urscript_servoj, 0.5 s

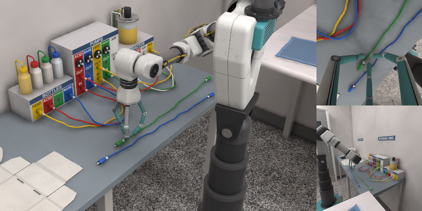R joints 43 31 -78 124 48 -100 -87, 386 -31 809, 0 0 -100, -99 14 0, 25, tips 0 -19 199, 17 10 199, -16 9 199. Torso joints 427. Base. Camera -275 1092 1795, 37 -75 -55, -89 -46 3
servoj([0.7468, 0.5355, -1.3593, 2.1590, 0.8382, -1.7413, -1.5234])
rq_move(218)
set_thumb([0.000, -0.019, 0.199])
set_index([0.017, 0.010, 0.199])
set_middle([-0.016, 0.009, 0.199])
set_torso([0.427])
set_base([0.000, 0.000, 0.0000])

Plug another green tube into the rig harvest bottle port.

servoj([0.7338, 0.4938, -1.3862, 2.0945, 0.8046, -1.7082, -1.5226])
rq_move(230)
set_thumb([0.000, -0.013, 0.199])
set_index([0.013, 0.007, 0.199])
set_middle([-0.012, 0.007, 0.199])
set_base([0.000, 0.000, 0.0001])
